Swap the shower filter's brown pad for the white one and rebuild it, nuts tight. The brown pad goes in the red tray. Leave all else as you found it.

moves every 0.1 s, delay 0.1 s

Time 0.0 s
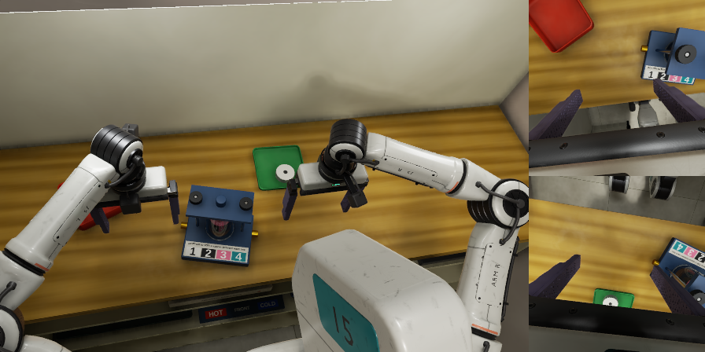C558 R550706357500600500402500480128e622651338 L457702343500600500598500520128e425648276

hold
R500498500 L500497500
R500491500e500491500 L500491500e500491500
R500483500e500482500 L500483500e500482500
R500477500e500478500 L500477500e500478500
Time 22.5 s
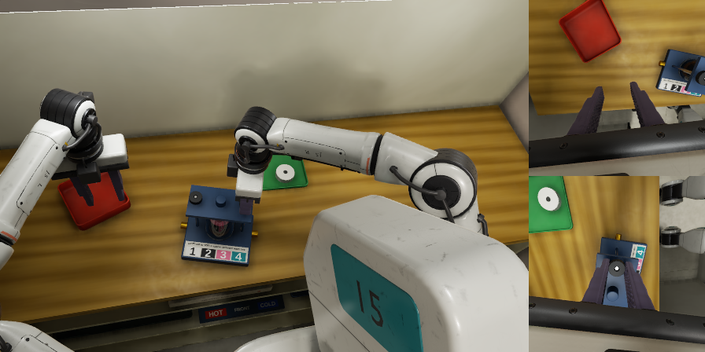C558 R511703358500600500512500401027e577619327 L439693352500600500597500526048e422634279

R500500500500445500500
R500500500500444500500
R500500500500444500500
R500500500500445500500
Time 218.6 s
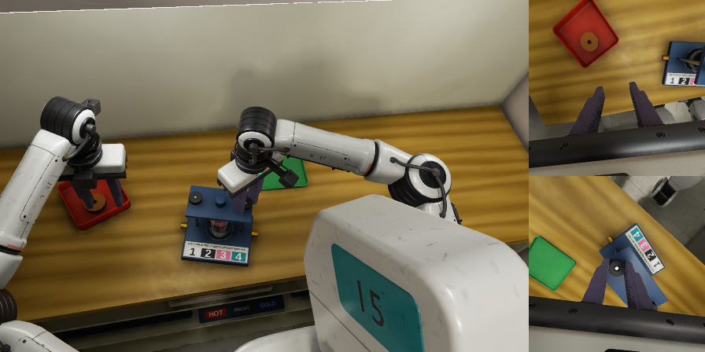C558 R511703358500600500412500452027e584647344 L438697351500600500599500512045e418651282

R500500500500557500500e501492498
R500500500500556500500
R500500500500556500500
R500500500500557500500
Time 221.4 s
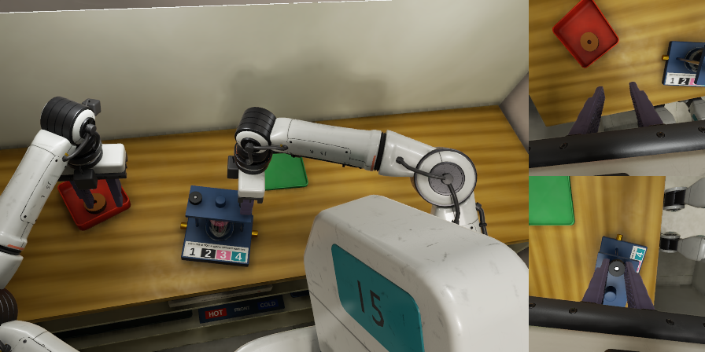C558 R511703358500600500502500400028e581625334 L438697351500600500599500512045e418652282

hold
hold
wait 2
R500499500500476500500
R500499500500452501500e504506506
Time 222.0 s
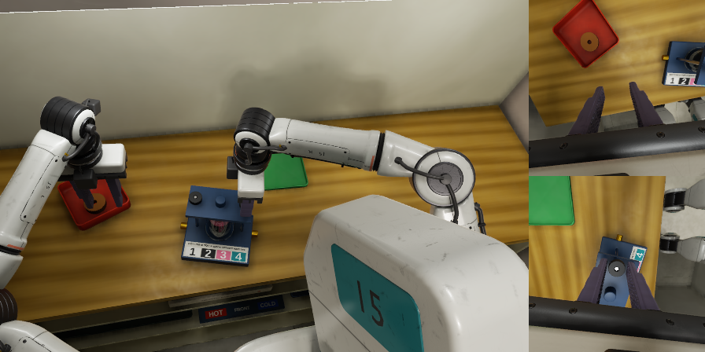C558 R511704358501600500507500400035e581626334 L438697351500600500599500512045e418652282

R500500500499444500500
R500500500499444500500
R500500500500444500500
R501500500500444500500
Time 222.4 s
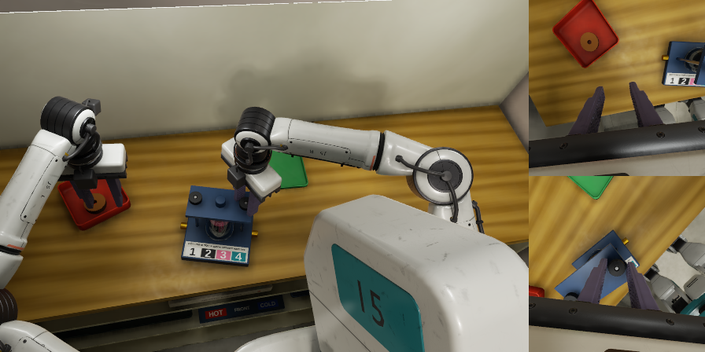C558 R511703358500600500578500438035e583631337 L438697351500600500599500512045e418651282

R500500500500443500500
R499500501500443500500
R500500500500444500500
R500500500499444500500
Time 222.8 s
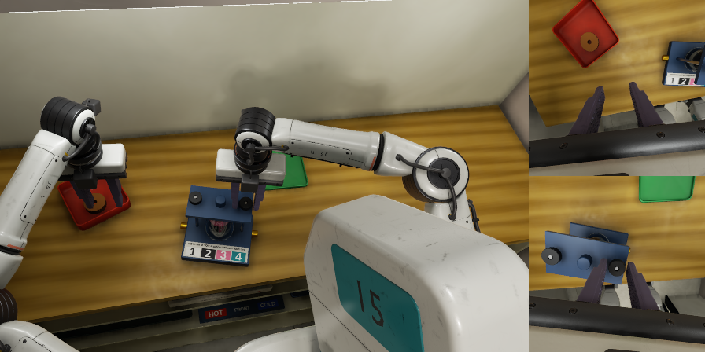C558 R511703358500600500598500518035e583635340 L438697351500600500599500512045e418651282

R500500500499443500500
R500500500500443501500
R500500500500444501500e502505503
R500500500500444500500
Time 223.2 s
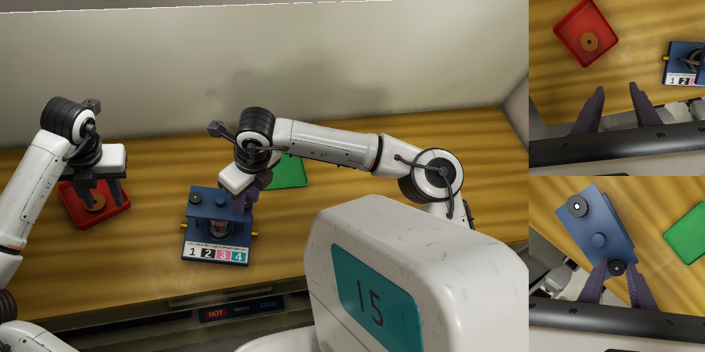C558 R511703358500600500551500586035e584639342 L438697351500600500599500512045e418651282

R500500500500443500500
R500500500500443500500
R500500500500444500500
R500500500500444500500
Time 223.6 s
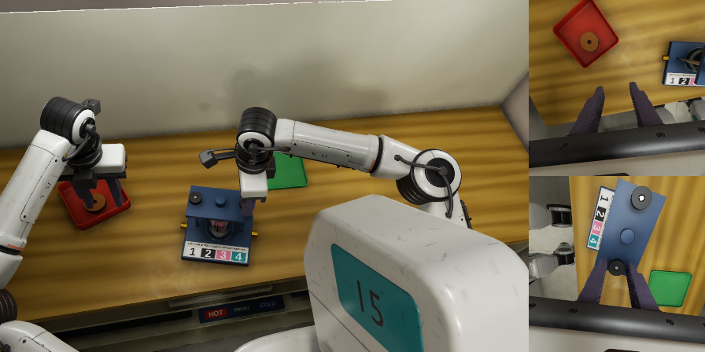C558 R511703358500600500469500595035e584642343 L438697351500600500599500512045e418651282

R500500499500443499500
R500500500500443499500
R500500500499443500500
R500500500499444500500
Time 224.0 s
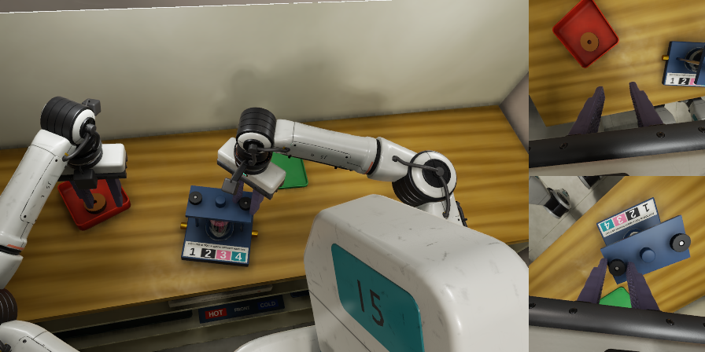C558 R511703358500600500408500539035e584645344 L438697351500600500599500512045e418651282

R500500500500444500500
R500500500500443500500
R500500500500443500500
R500500500500444500500
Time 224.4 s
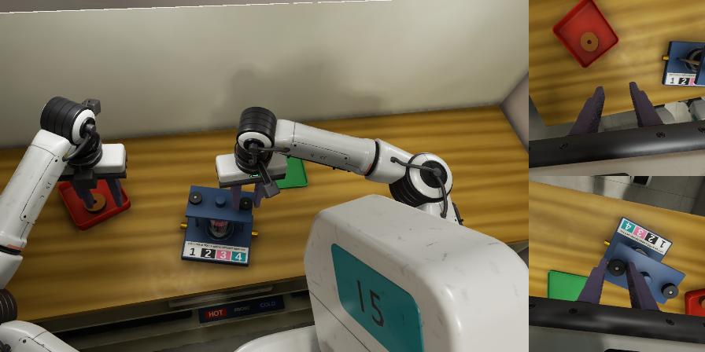C558 R511703358500600500410500457035e584648344 L438697351500600500599500512045e418651282

R500500500500444500500e499501500
R500500500500447500497
R500500500500467500500
R500500500500488500496
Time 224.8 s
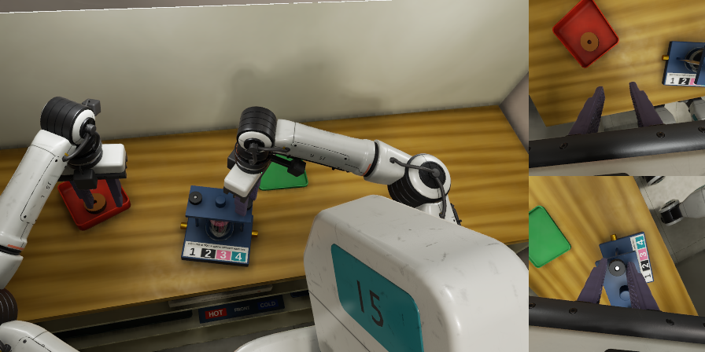C558 R511703358500600500467500406035e584648344 L438697351500600500599500512045e418652282

hold
R500500500500500500497
hold
R500500500500500500497
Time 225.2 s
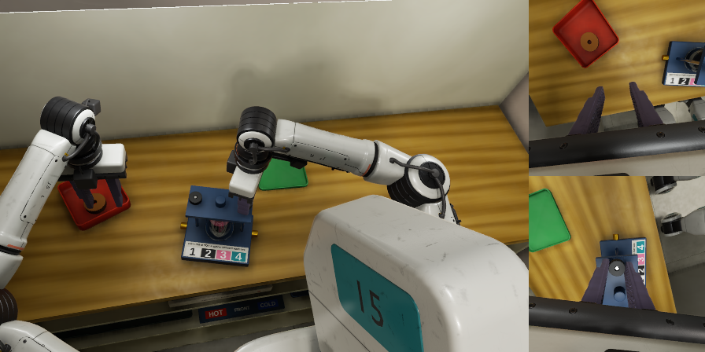C558 R511703358500600500471500404027e584648344 L438697351500600500599500512045e418652282

hold
R500500500500504500500
R500500500500524500500
R500500500500545500500
R500500500500555500500
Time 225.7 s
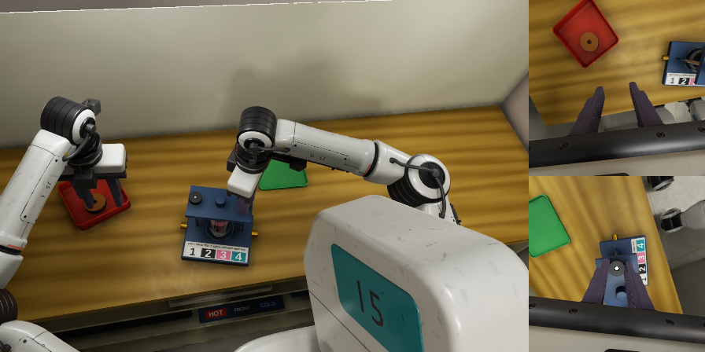C558 R511703358500600500449500414027e584648344 L438697351500600500599500512045e418652282

R500500500500557500500
R500500500500557500500
R500500500500556500500
R500500500500556499500
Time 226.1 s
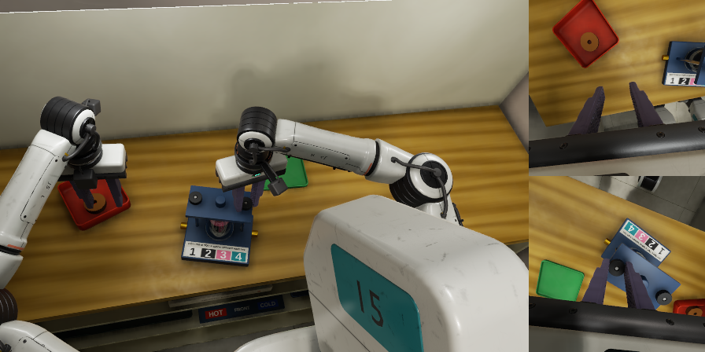C558 R511703358500600500402500482027e584646344 L438697351500600500599500512045e418652282

R500500500500557499500e500491497
R500500500501557500500
R500500500501557500500
R500500500500556500500
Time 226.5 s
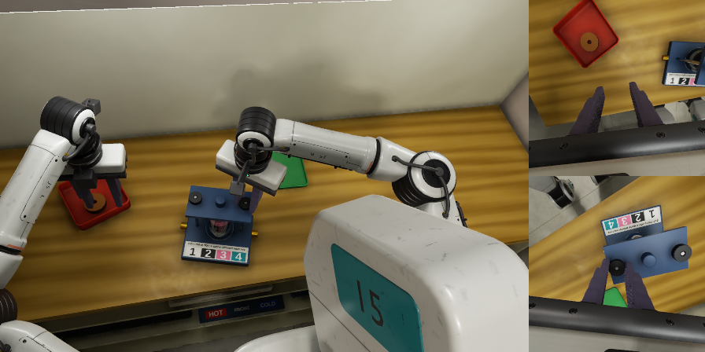C558 R511703358500600500422500562027e584643343 L438697351500600500599500512045e418651282

R500500500500556500500
R500500500500557500500
R501500500500557500500
R501500500500556500500
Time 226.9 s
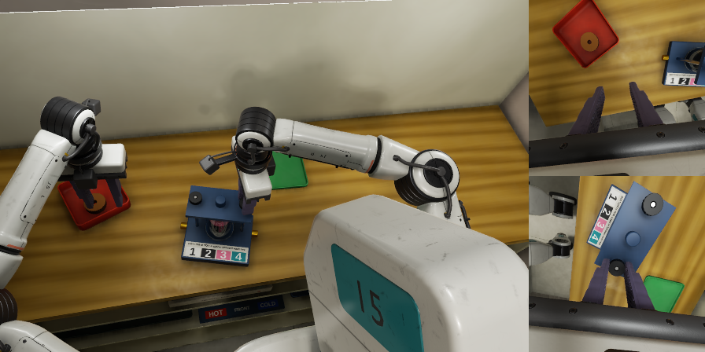C558 R511703358500600500495500600027e584640342 L438697351500600500599500512045e418652282

R500501500500556500500
R500500500501557500500e499490496
R500500500501557500500
R500501500500557500500
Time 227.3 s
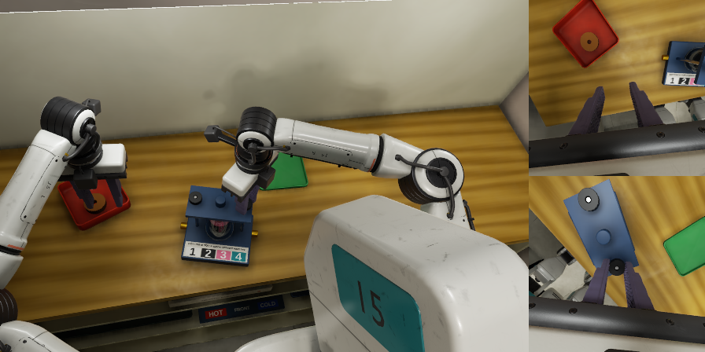C558 R511703358500600500572500570026e584637341 L438697351500600500599500512045e418652282

R500501500500557500500
R500501500500556500500
R500501500500556499500e497488493
R500501500500557499500
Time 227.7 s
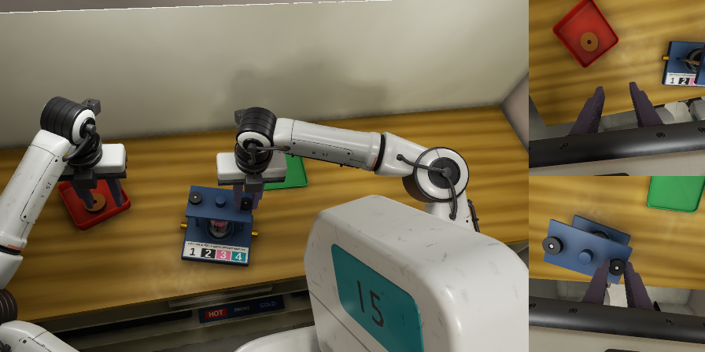C558 R511703358499600500600501503026e584634340 L438697351500600500599500512045e418652282

R500500500501557500500
R501500500501556500500
R501500500500556499500
R501500500500557499500
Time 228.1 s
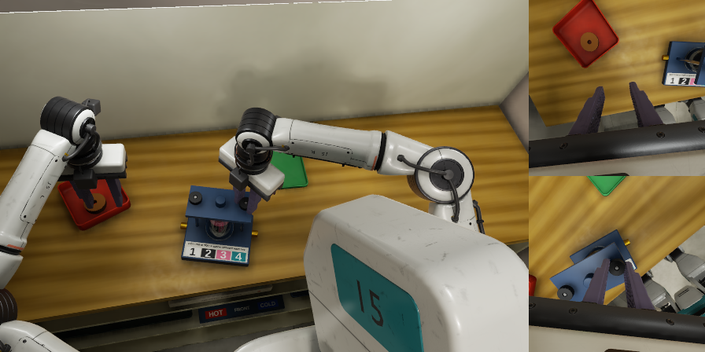C558 R510703358500600500560500420026e582628336 L438697351500600500599500512045e418652282

R501500500500553500509
R501500500500533500500
hold
R501500500500502499500
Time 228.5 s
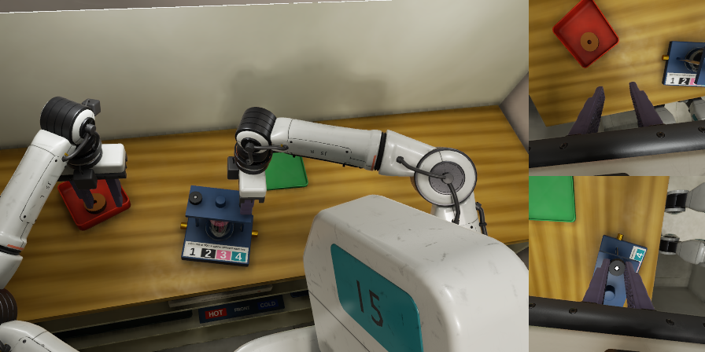C558 R510703358500600500503500400026e581626334 L438697351500600500599500512045e418652282

hold
hold
hold
hold
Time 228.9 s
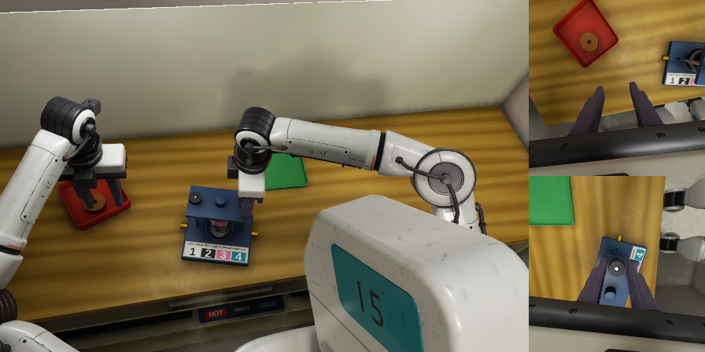C558 R511703358500600500502500400035e581626334 L438697351500600500599500512045e418652282

R500500500500477500500
R500500500500454500500
R500501500499446500500
R500500500499446500500
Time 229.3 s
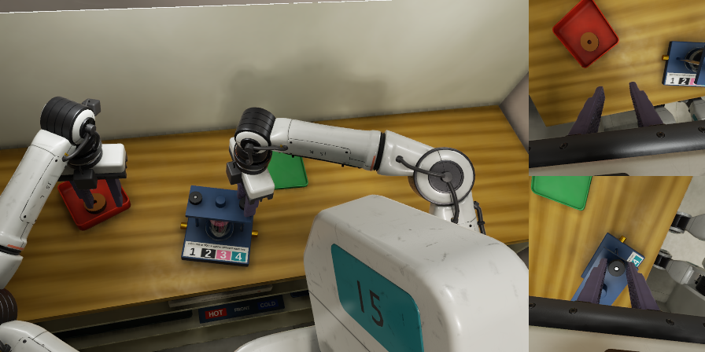C558 R511704358500600500553500415035e582629336 L438697351500600500599500512045e418652282

R500500500500446501500
R500500500500446501500
R500500500500446500500
R499500500500446500500
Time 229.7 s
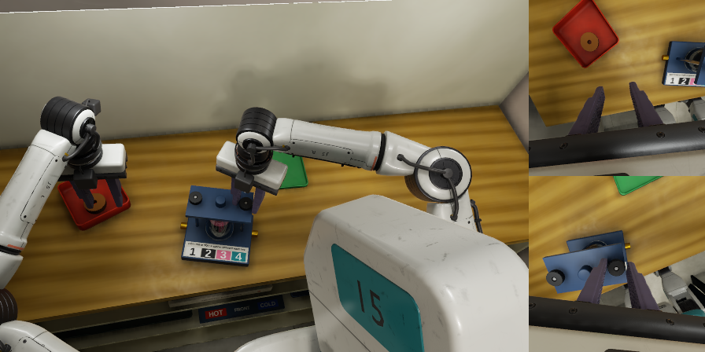C558 R511703358500600500596500471035e583632339 L438697351500600500599500512045e418652282

R500500500500445500500
R500500500500445500500
R500501500500446500500e500506503
R500501500500446500500
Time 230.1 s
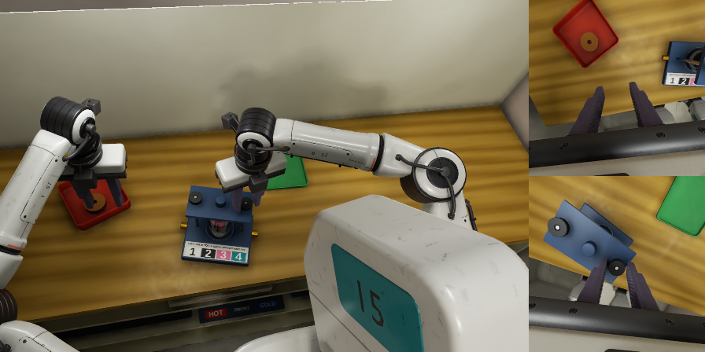C558 R511704358500600500581500559035e584637341 L438697351500600500599500512045e418651282

R500500500500446500500
R500500500499446500500
R500500500500446500500
R500500500500449500500
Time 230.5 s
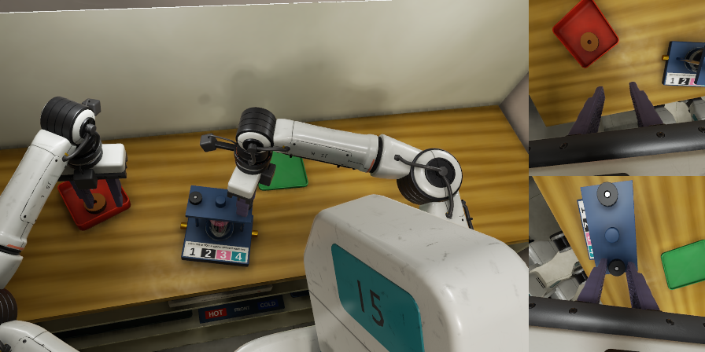C558 R511704358500600500513500599035e584640342 L438697351500600500599500512045e418651282

R500500500500468500500
R500500500500489500500
hold
R500500500500500500497
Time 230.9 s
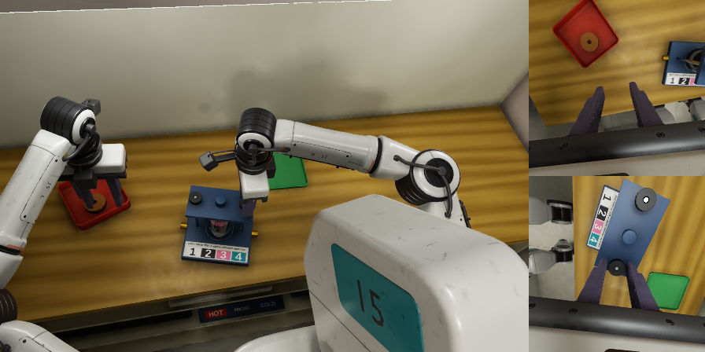C558 R511704358500600500484500599035e584642343 L438697351500600500599500512045e418651282

R500500500500500500496
hold
R500500500500500500497
hold
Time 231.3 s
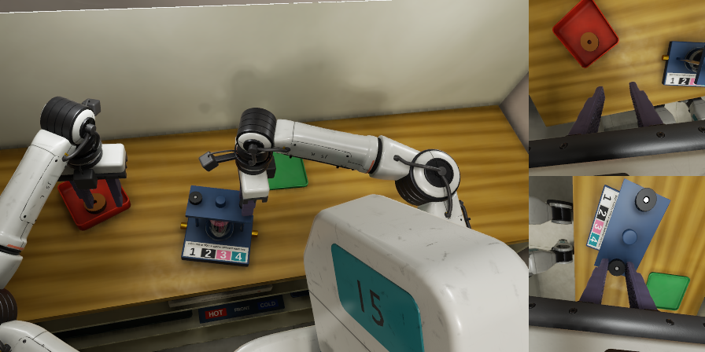C558 R511704358500600500484500599028e584642343 L438697351500600500599500512045e418651282

R500500500500500500497
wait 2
R500500500500504500500
R500500500500522500500
R500500500500541500500
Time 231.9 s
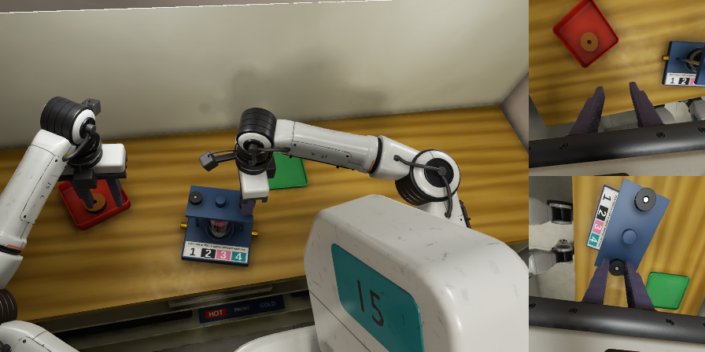C558 R511704358500600500491500600027e584641343 L438697351500600500599500512045e418651282

R500500500500550500500e499490496
R500500500500553500500
R500500500500553500500
R500500500500553500500
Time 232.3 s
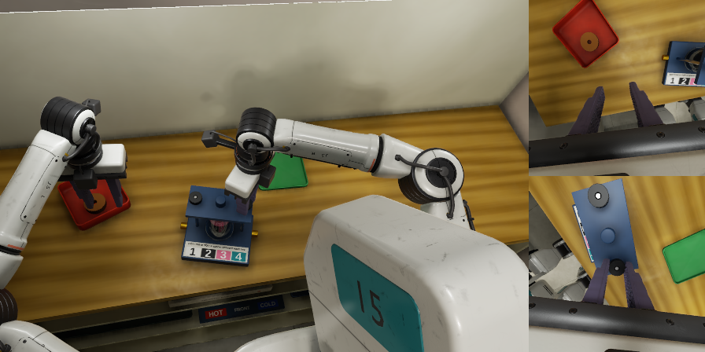C558 R511704358500600500561500580027e584638341 L438697351500600500599500512045e418652282

R500500500500553500500
R500500500501549500500
R500500500500531500500
hold
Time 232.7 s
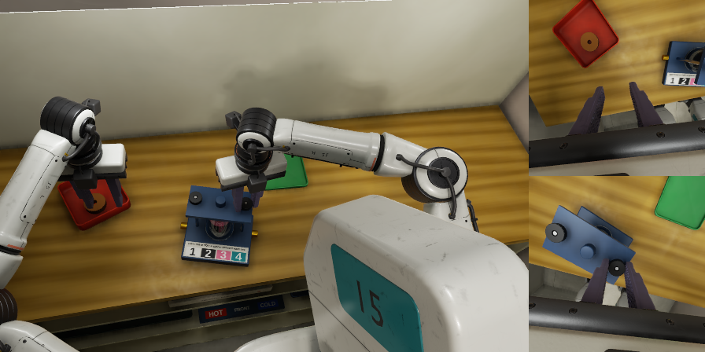C558 R511704358500600500598500520028e584635340 L438697351500600500599500512045e418652282

R500500501500502500500
hold
R500500501500503500500
R500500501500517500500
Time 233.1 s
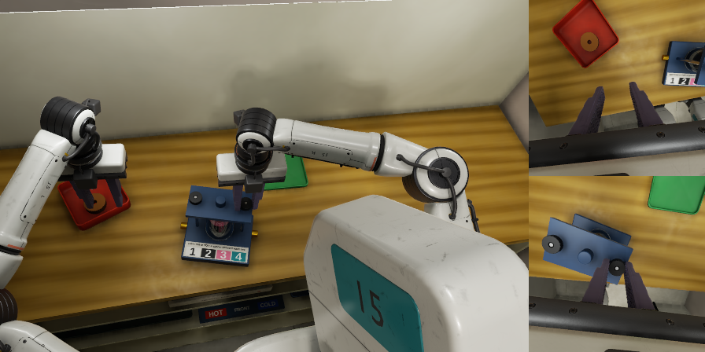C558 R511704358500600500599500515027e584635340 L438697351500600500599500512045e418652282

R500500500500531499500
R500500500500538499500
R500500500501537500500
R500500500501524500508
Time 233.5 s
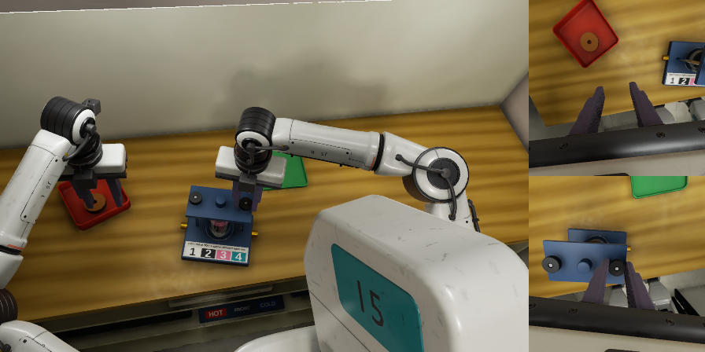C558 R511704358500600500595500470028e583633339 L438697351500600500599500512045e418652282

hold
hold
hold
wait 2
R500500500500517500500
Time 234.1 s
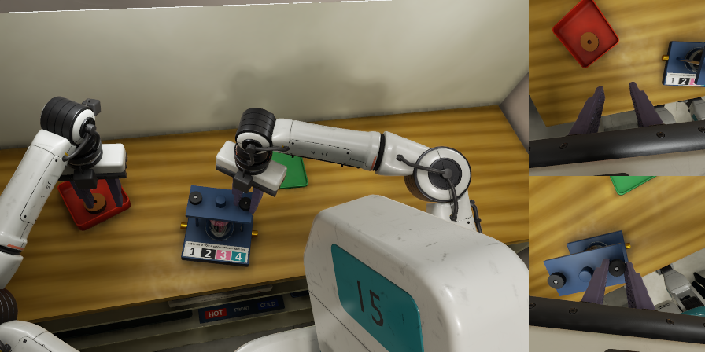C558 R511704358500600500590500457028e583632338 L438697351500600500599500512045e418652282

R500500500500534500500
R500500500500539500500
R500500500500537500500
R500500500500523500508
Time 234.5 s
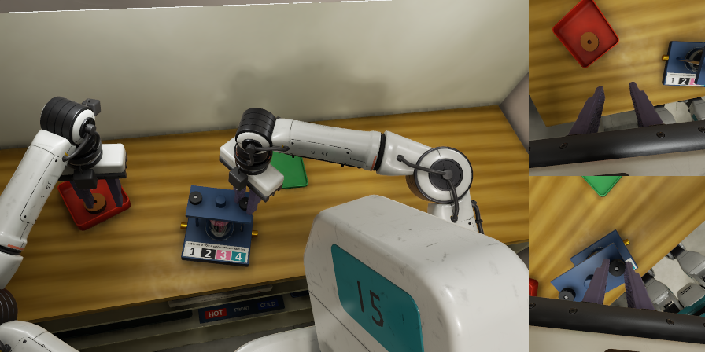C558 R511704358500600500562500421028e583630337 L438697351500600500599500512045e418652282

R500500500500509500508
hold
hold
hold
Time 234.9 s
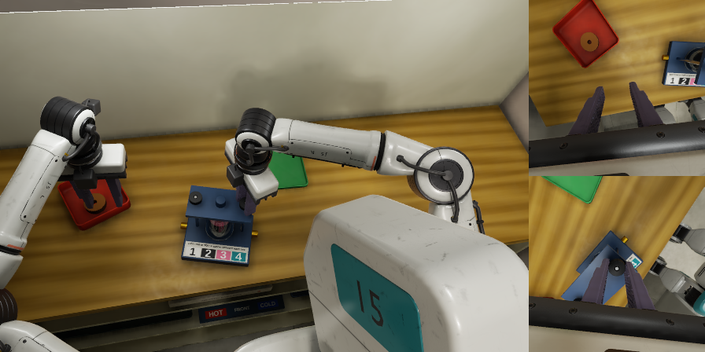C558 R511704358500600500550500413028e582629337 L438697351500600500599500512045e418652282

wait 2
R501500500500516500500e498494496
R501500500500533500500
R500500500500540500500
R500500500500537500500
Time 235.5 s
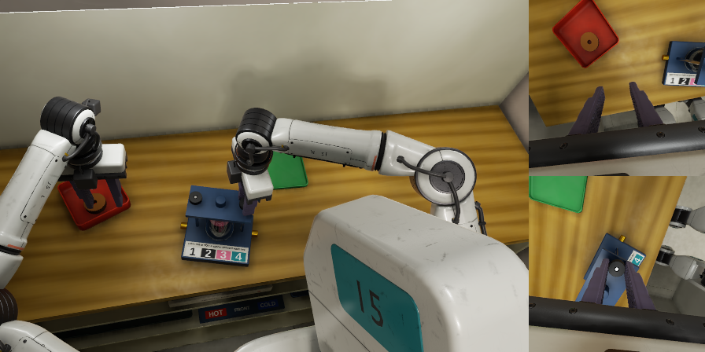C558 R511704358500600500513500401027e582626335 L438697351500600500599500512045e418652282

R500500500500523500500
R500500500500508500508
R500500500500502500508
hold
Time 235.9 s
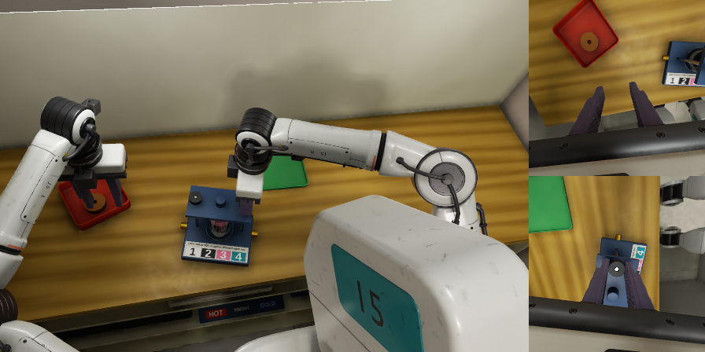C558 R511704358500600500493500400027e581625334 L438697351500600500599500512045e418652282

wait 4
R500500500500500500510
R500500500500500500509
hold
hold
R500500500500488500500
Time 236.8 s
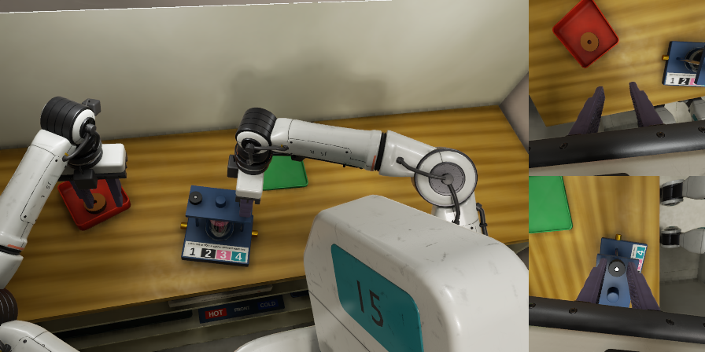C558 R511704358500600500493500400036e581625334 L438697351500600500599500512045e418652282

R500500500500467500500
R500500500500453500500
R499500500500449500500
R500500500500448500500
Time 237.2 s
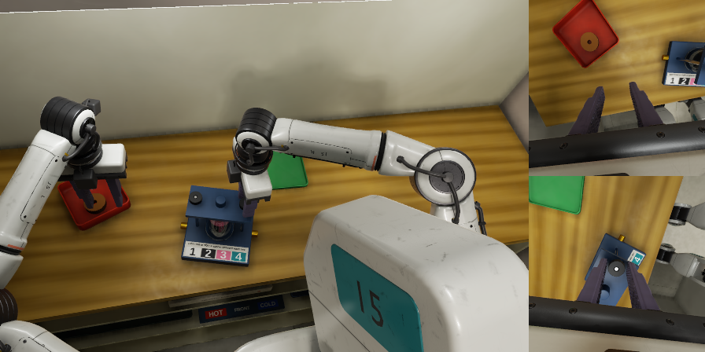C558 R511704358500600500543500410036e582629336 L438697351500600500599500512045e418652282

R500500500500448500500
R500500500500448500500
R500500500500448500500
R500501500500448500500
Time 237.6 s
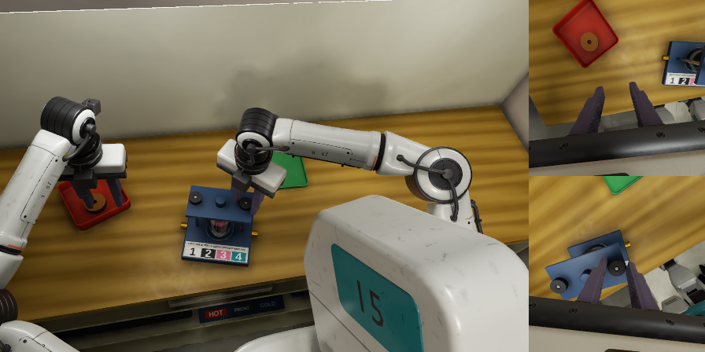C558 R511704358500600500594500466036e583633339 L438697351500600500599500512045e418652282

R500500500500448500500
R500500500500448500500
R500500500500448500500
R500500500500459500500
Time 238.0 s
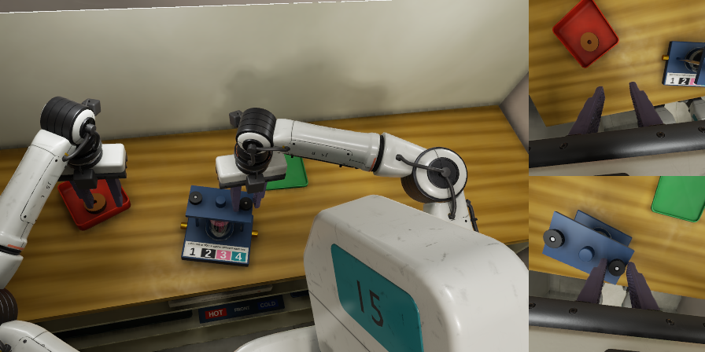C558 R511704358500600500590500543036e584637341 L438697351500600500599500512045e418652282

R500500500500480500500
hold
hold
R500500500500501500497
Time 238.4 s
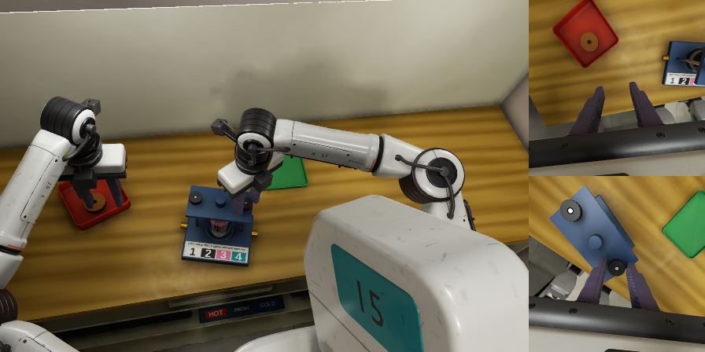C558 R511704358500600500575500566036e584638341 L438697351500600500599500512045e418652282

hold
hold
hold
R500500500500500500497
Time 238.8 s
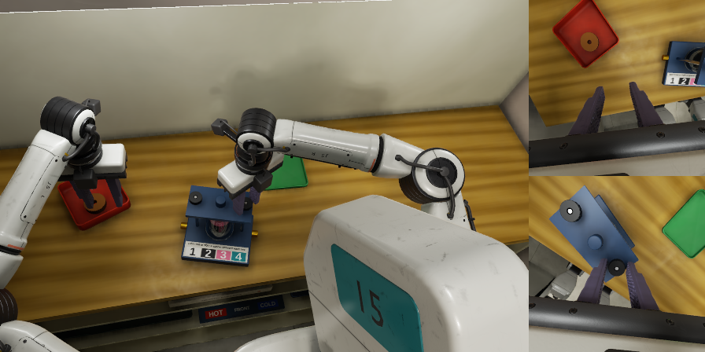C558 R511704358500600500576500565033e584638341 L438697351500600500599500512045e418652282

hold
R500500500500500500497
hold
R500500500500500500497
